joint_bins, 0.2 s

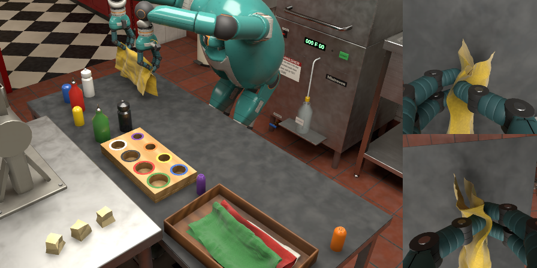R joints 128 52 -71 79 -77 103 59, 567 -108 153, 0 0 -100, -100 3 0, 0, tips 0 8 141, 12 19 146, -12 23 145. L joints 131 51 -81 78 -73 95 55, 573 93 133, 0 -1 -100, 100 -3 0, 0, tips 0 -8 138, 12 -17 145, -12 -16 145. Torso joints 362. Base. Camera 1412 1410 902, -53 -62 -57, -76 64 0

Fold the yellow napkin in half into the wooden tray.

133 126 129 123 130 133 126 0 128 128 128 128 128 128 128 128 128 137 127 124 122 134 132 125 0 128 128 128 128 128 128 128 128 128 128 128 128 128
